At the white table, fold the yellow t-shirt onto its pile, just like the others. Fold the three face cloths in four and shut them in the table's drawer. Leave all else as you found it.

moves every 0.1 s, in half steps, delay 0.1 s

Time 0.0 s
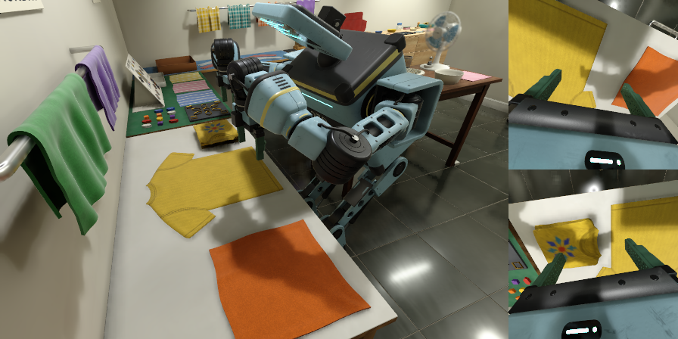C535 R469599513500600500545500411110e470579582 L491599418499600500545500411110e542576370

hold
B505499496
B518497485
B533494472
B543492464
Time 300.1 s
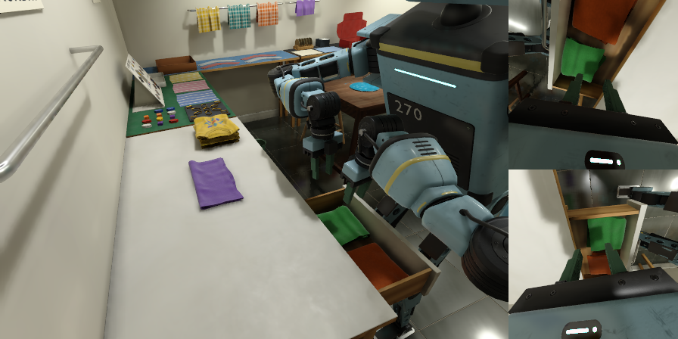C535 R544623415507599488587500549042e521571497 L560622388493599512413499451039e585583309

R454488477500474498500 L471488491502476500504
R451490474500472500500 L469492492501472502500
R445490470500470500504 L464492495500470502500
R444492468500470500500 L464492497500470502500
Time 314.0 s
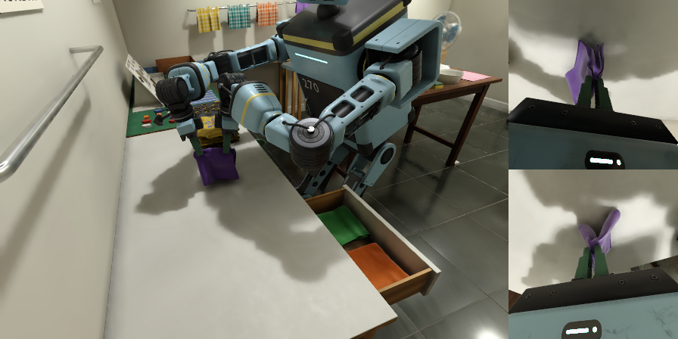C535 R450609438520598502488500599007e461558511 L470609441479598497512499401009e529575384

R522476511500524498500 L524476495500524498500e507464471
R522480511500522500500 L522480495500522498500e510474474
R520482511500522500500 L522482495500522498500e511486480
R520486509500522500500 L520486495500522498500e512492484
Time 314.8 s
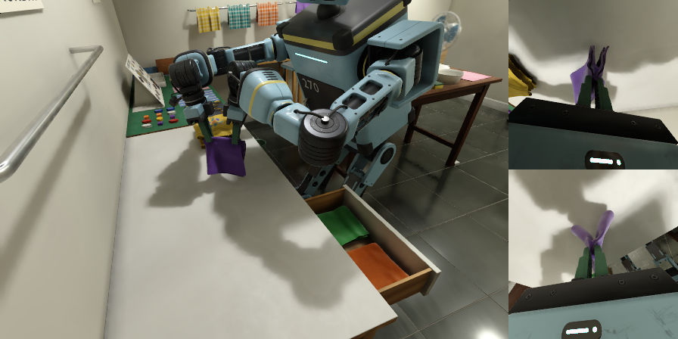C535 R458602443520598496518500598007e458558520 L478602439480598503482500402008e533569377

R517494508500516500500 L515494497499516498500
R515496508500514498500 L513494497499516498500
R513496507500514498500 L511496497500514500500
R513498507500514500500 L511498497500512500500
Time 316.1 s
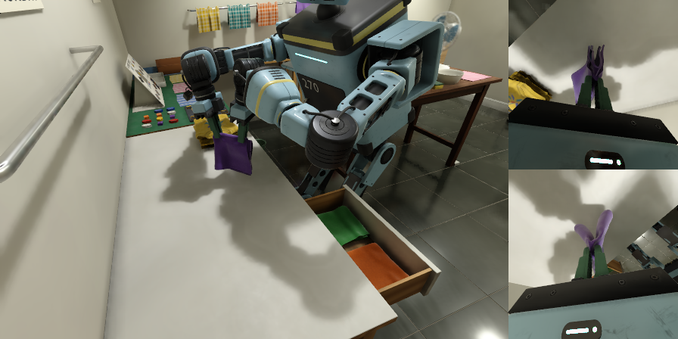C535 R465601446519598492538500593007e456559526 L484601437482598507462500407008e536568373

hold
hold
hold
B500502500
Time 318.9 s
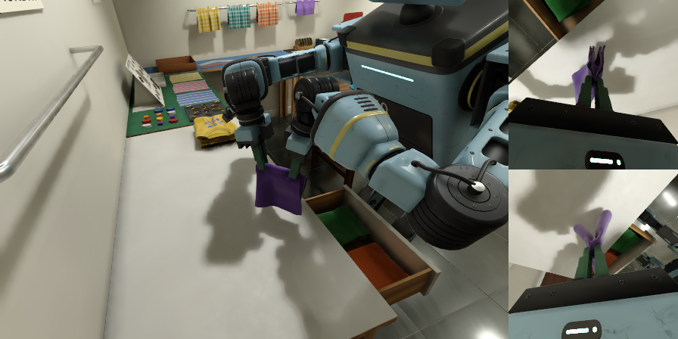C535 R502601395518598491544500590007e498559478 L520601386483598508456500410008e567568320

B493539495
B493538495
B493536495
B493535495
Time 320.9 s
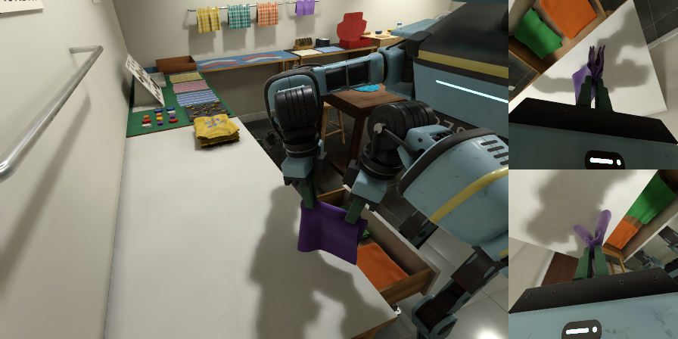C535 R526601359518598490549500587007e528559440 L544601348483598509451500413008e588568278

R500500500
hold
hold
hold
hold
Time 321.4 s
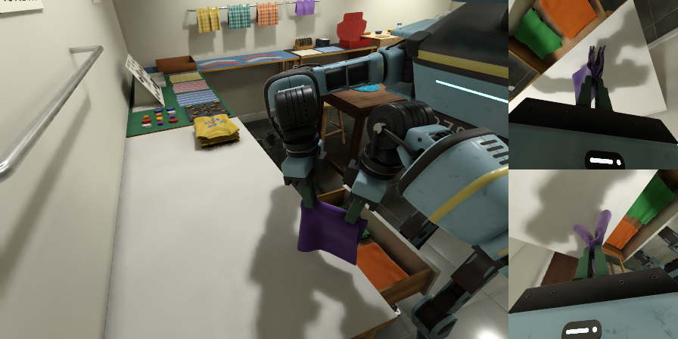C535 R527601359518598490549500587007e528559440 L544601348483598509451500413008e588568278

hold
L500500500
hold
hold
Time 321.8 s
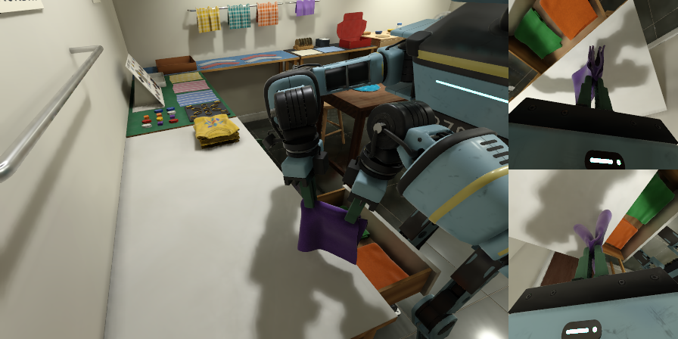C535 R527601359518598490549500587007e528559440 L544601348483598509451500413008e588568278

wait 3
R503500503500508500500 L502500499500508500500
R509500506500516500500 L506500499502516500500
R510500509500518500500 L506500499502518500500
R512500509502516500500 L508500500500516502500
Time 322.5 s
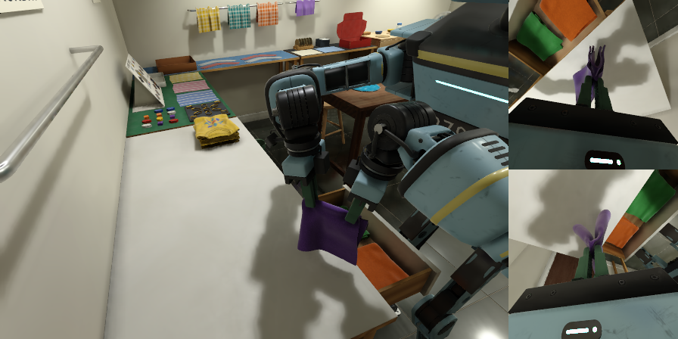C535 R528601359517598489555500584007e527560442 L544601348484598511445501416008e589568277

R513500507502516500500 L508500500500516500500
R515502508500516502500 L510500500498514500500
R514502510500516502500 L510500500498514500500
R516500510500516500500 L512500501500516500500
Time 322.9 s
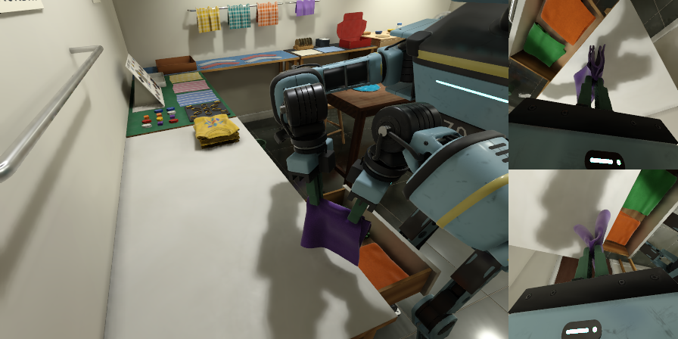C535 R530601361515598487563500578007e527561444 L546601348485598512437500422008e590568276

R518500511500516500500 L512502501500516500500
R520500511500516500500 L514502501498516500500
R522500511500516500500 L516502504498518500500
R526502512500518502500 L516500504500518502500
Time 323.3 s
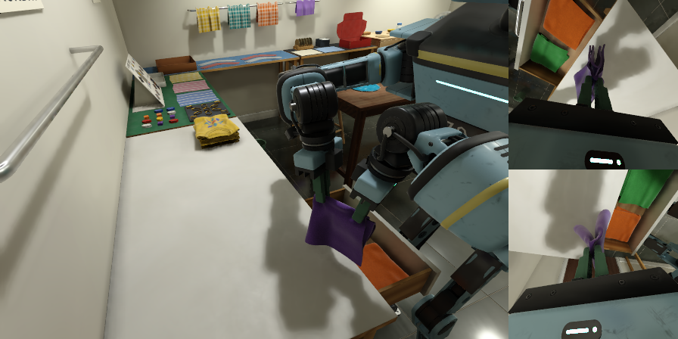C535 R535601363513598485572501569007e527562448 L549601349486598514427499431008e591569275

R528502513500518502500 L518502502500518502500
R530502513500518500500 L522502503498518501500
R532502514500520502500 L523502506498518500500
R533504516500520502500 L523502508498520500500
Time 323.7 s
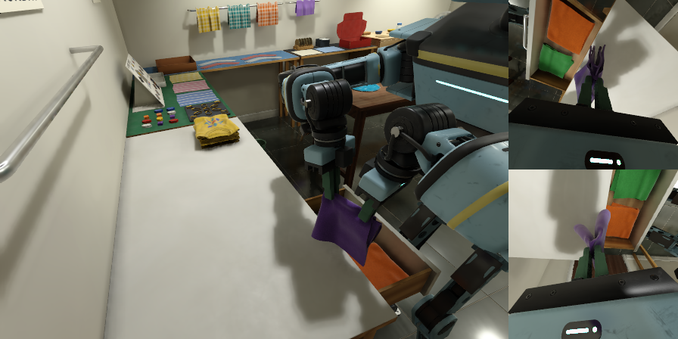C535 R541602366510598483581502559007e528563451 L553602350487598515419498441008e592569274

R537506517500520502500 L525504508498520501500
R541508516499520504500e501500513 L529508509497520503500
R549520518499520506500 L536520511497520505500
R555532521498522510500 L544532513494522509500
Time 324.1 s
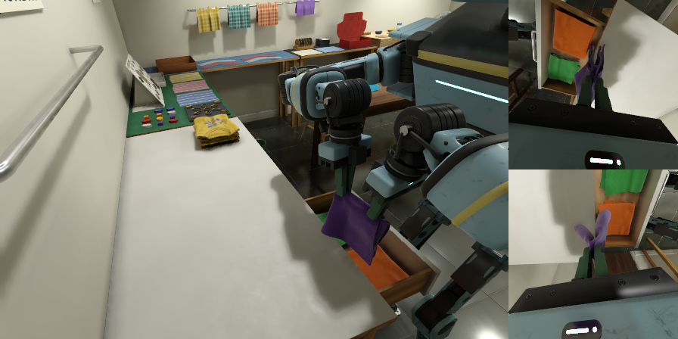C535 R548603369505598481587504548007e528564453 L558603351488598515412496452007e592570274

R555542521495520513500 L542542512493520513500
R543544517494516515500 L533544510492514517500
R524548510494510517500 L519546507491508519500
R509546504493506521500 L507544504491506520500
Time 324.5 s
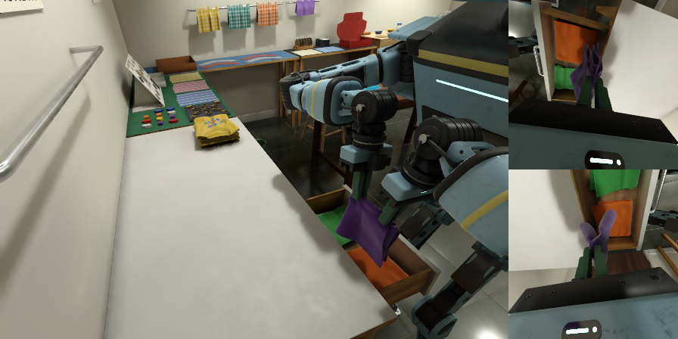C535 R559611373494597478592514536007e529569454 L566611354480597512408486464007e594574274

R501542502492504523500 L502542500492504523500
R500538500492502525500 L500540500492502525500
R500536500491500527500 L500534500490500524500
R500530500490500526500 L498528500490500524500
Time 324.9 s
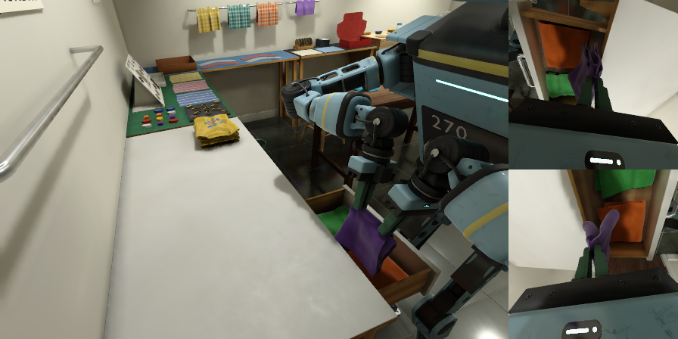C535 R561620373477594473590531532007e531575453 L567620354465593507410469469007e597580274

R498524501490502524500 L498524500492500525500
R496520499492502525500e503516486 L497522497492500525500e501514506
R495518497492500525500 L493518496492500525500
R490516498492500523500 L491516496492500523500
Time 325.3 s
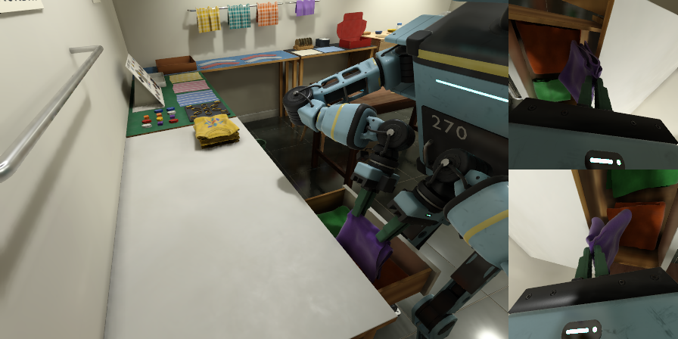C535 R560626373461586467583549528007e533579451 L567626354449586502417451471007e597584276

R490516498493500521500 L492514498493500521500
R490514498493500521500 L492514498491500520500
R490512498493500521500 L491512496491500520500
R490512498493500519500 L491510496493500519500
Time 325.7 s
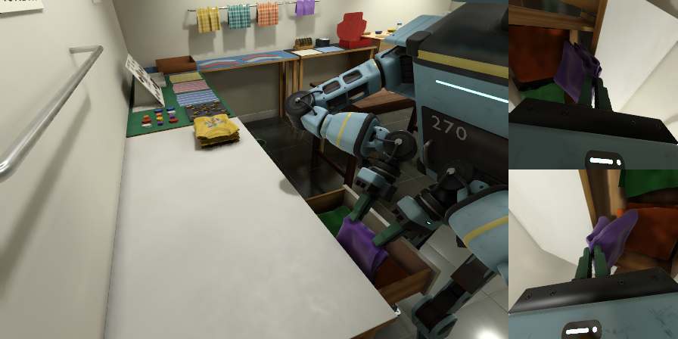C535 R559629372448576462574563526007e534583449 L565629354436577497426437475007e598587278

R492512498493500519500 L491512496494498517500
R492512498494500517500 L493512496494498517500
R492510498494500517500 L493510496494500517500
R492508498496500516500e503506486 L493508496494500515500
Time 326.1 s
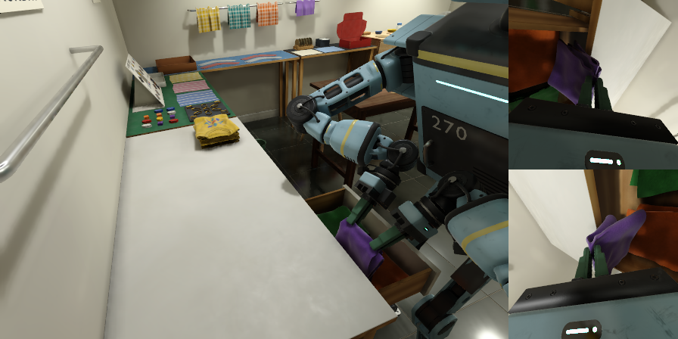C535 R557632372438567459564573522007e535585448 L563632353426567493435427478007e598590280

R494508499496502516500e503506486 L493508496494500515500
R492508498494500515500e505508489 L495508497495500513500
R494508499495500513500e504508493 L495508497495500513500
R494506499495500511500 L495508497495500513500
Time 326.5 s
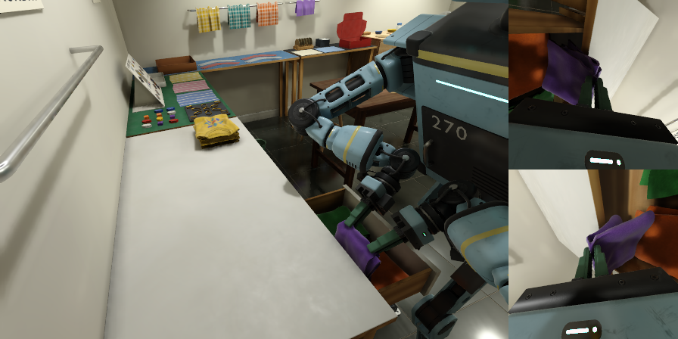C535 R555634371431558456556581520007e536587445 L562633352419558491444420481007e598592281

R495506497495500511500 L495506497497500512500
R492508498497500514500 L494506499497500512500
R492506498497500512500 L494506499495500511500
R494504499496500509500e509516504 L495504497495498511500e494502509
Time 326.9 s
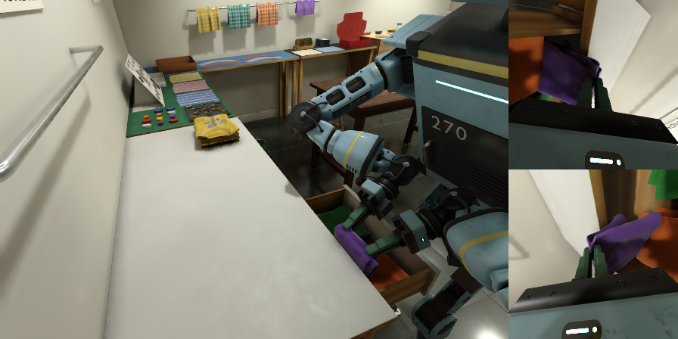C535 R554635371427551455549586517007e537589444 L561635352414551490451414483007e599593282

R498502500496502507500
hold
hold
hold
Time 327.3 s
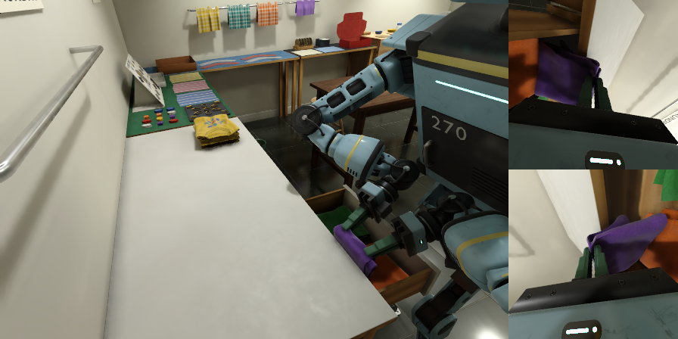C535 R553636371424546454544588515007e538591444 L560636352412547489455412484007e598593283

L500500500
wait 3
R494500499500500502500e502504507 L497500497499500504500e507504498
R490500498501500504500e505508512 L493500496499502506500e514508495
R488500497499500506500e505510512 L491500496497500505500e514510493
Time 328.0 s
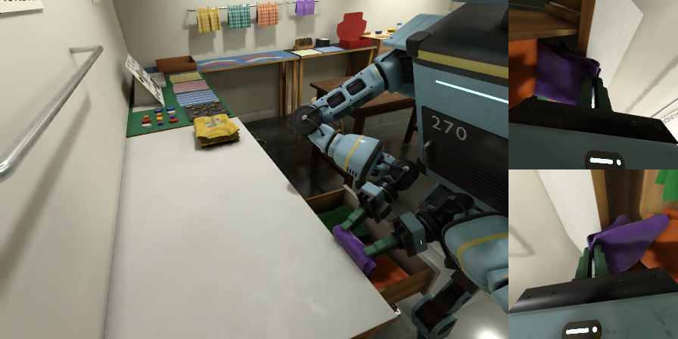C535 R553636370424546454544589515007e538591445 L559636351412545489456411485007e598594283

R488498497499500506500e505510512 L491500496497500505500e513510497
R490498498499500506500e507510512 L491500496499500506500
R494500499499500506500e507512512 L493500496499500506500
R496506499497500505500e509516513 L499504498
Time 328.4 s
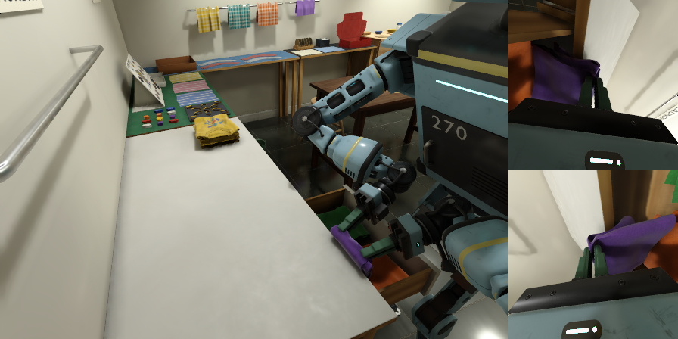C535 R551635370422543454541590515007e540593447 L557636351410542489460410486007e601595282

R498508501e510516511 L500508498499498504500
R500508502e508512508 L500510500
R501510502 L502510500
R503506503500500498500 L506506501500500498500
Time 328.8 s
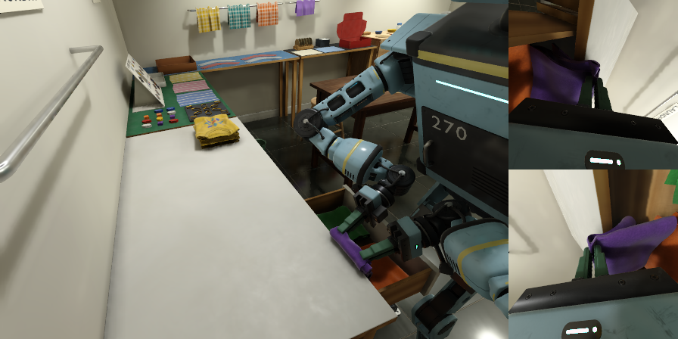C535 R551637370422541453539591514007e541596450 L557637351409540488461409486007e601596282

R509502504503500497500 L510502502501500494500
R513500505503500495500 L512498503502500492500
R513500505502500492500 L514500503502500492500
R513500505502500490500 L514500503502500492500
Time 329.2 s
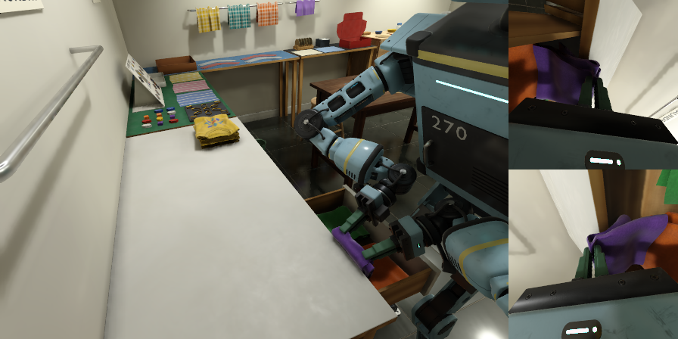C535 R553638370424545454543589515007e542597450 L560638351411545489457411485007e602597282

R513500505504500491500 L514500503502500490500
R515500506504500491500 L516498504504500491500
R517500506504502491500 L517498504505500489500
R517500508505502489500 L517500506503500488500
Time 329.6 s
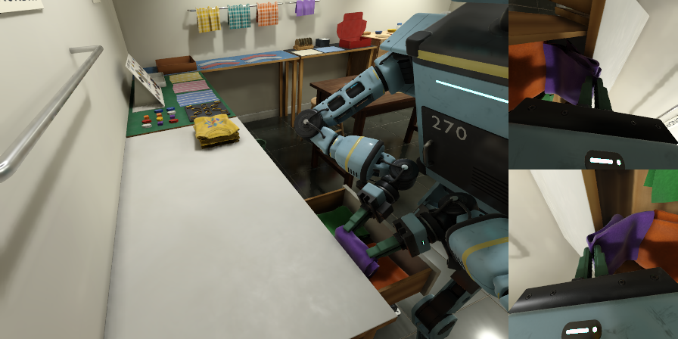C535 R556638371427551455549585518007e543598451 L563637352415551490451415483007e603597282

R517500508505500487500 L519500507503500488500
R517500508503500486500 L519500507505500487500
R521500507503500486500e498498500 L519500505506500485500
R521500507506500485500 L521502505506500485500
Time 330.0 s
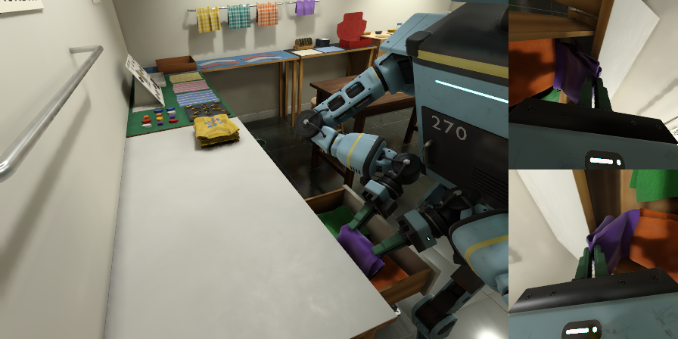C535 R560638373432559456556580520006e543598452 L566637354419558492444420481007e603598282

R521502507506500485500 L523502508506498485500e500500502
R520504509506500483500 L523504508504500483500e498500501
R522506510506500483500 L523504508504500483500e500502500
R524506510506502483500 L523506508506500483500
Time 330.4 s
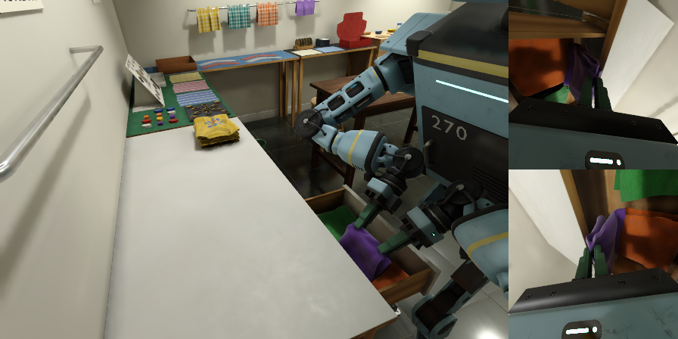C535 R565638374440569459566571524006e543598452 L572638355428569494434429478006e604598282

R524508510506502483500 L523508508506500483500
R522512510507500481500 L525512508507500481500
R522514510509500481500 L525514508507500481500
R524518510509500481500 L525518508507500481500
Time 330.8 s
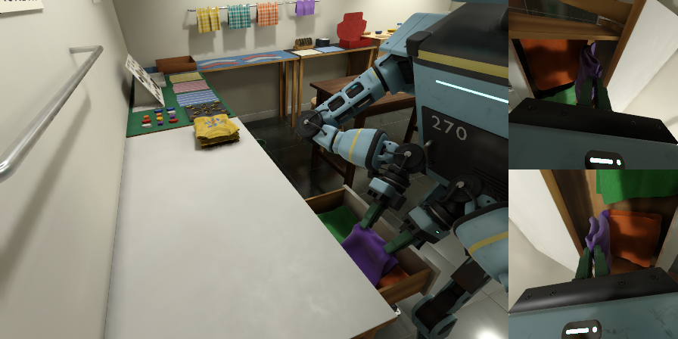C535 R569640376448577462574562526006e544599453 L576640357436577497426438475006e605599282

R525522508507500481500 L523520508506500483500
R521524507506500483500 L523524508506500483500
R521524507506500483500 L521524507506498483500
R519524507506500483500 L519524507506498483500
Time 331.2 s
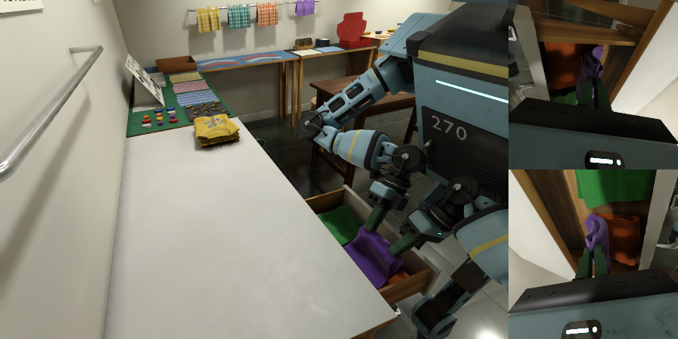C535 R574645378459585466581551529006e546601454 L581645359446584501419449472006e607601281

R517526508506500483500 L517526504506500483500
R515526508506500485500 L516528504506502483500e506498493
R513526505505500487500e500500508 L513526505506500485500e503498495
R511526505503500486500e501498506 L512524503503500486500
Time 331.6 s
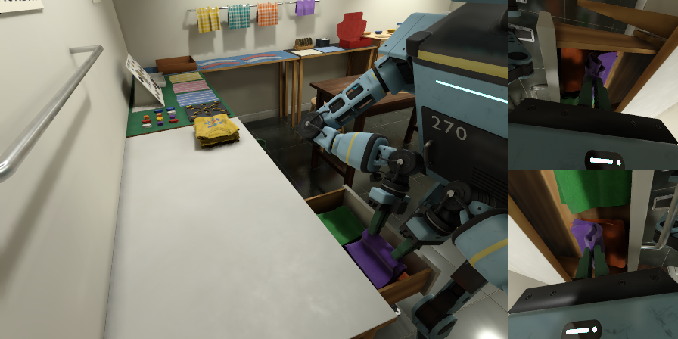C535 R578650379469590470586540531006e547603456 L584650360457590505413460470006e609602280

R509524504503500486500 L512522503503500486500
R509522504505500487500 L510520502505500487500
R507518504505500489500 L508518502505500489500
R505516503505500489500 L506518501504500491500
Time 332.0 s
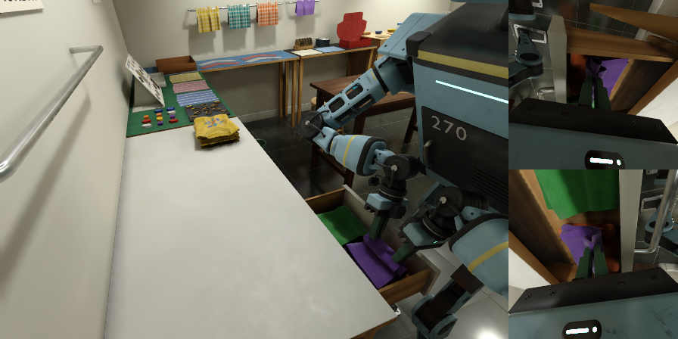C535 R580655380478593472590531532006e547603458 L587655361465594507410469469006e610602280

R503516503504500491500 L506516501502500490500
R504514501502500490500 L506514501502500490500
R505514503502502490500 L504514501502500490500
R503512503504502493500 L504514501504500491500
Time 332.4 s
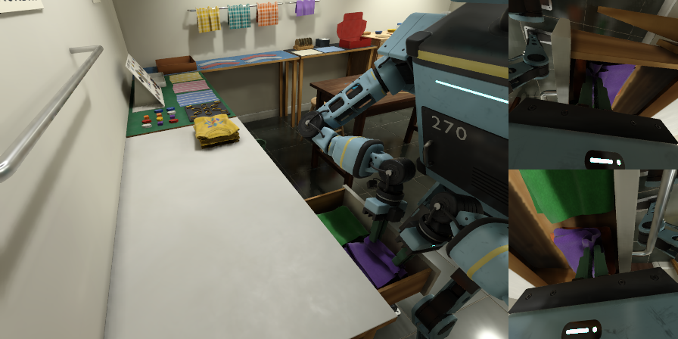C535 R581658380484595474592524532006e548603459 L588658361472595509408476468006e611602279

R504512501504500493500 L504512501504500493500
hold
L502502500500500498500
R500500502
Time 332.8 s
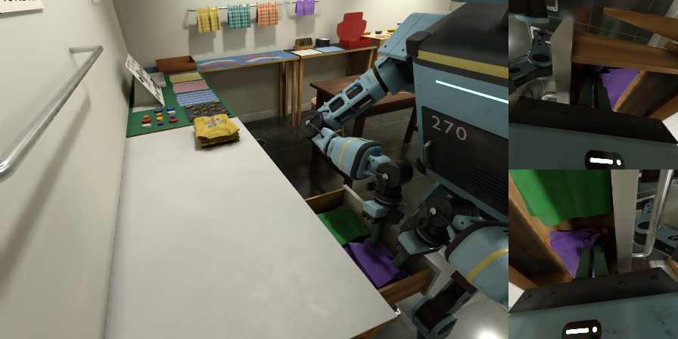C535 R582660380488596476593520533006e548603459 L588660361475596511407480468006e612602279

hold
R500502500500500498515 L500500500500500498514
R498500500500500498503 L499500498500500498503
R496500499502500499503 L497498497500500498500
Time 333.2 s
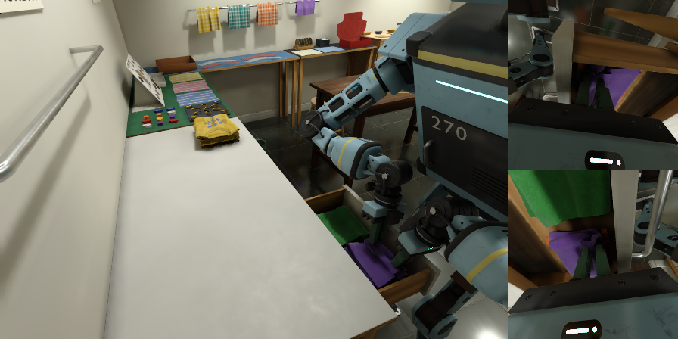C535 R582660380489596476593519533018e548603460 L588660361476596511407481468019e612602279

R496498499 L496498499500500498496
R496498499500500498507 L496498499500500498513
R496498499 L494498499500500498500
R497498497500500498500 L494498499500500498500
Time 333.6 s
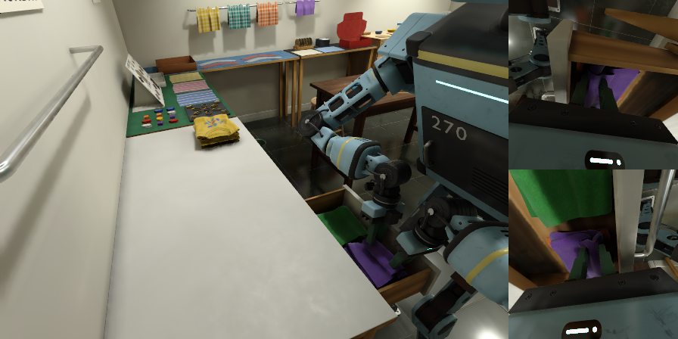C535 R581660380490597477593518533022e547602460 L587660361478597511407483468022e611601278

hold
R498498500 L500498500
R500492502500500498500 L502492500
R502484500500500498505 L502482500500500498504
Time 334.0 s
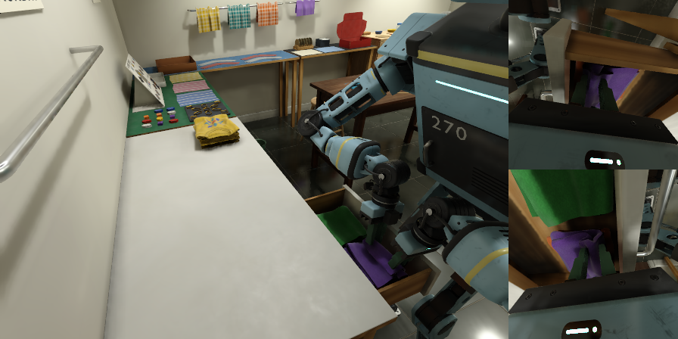C535 R580659380490597477593517533022e547602459 L587659361478597512407483468022e611601278

R504476501500500498500 L502476500501500496500
R504472501501500496500 L502472500501500496497
R502466500501500496497 L504468501501500496500e486484497
R500462502503500497500 L502462500501500496503
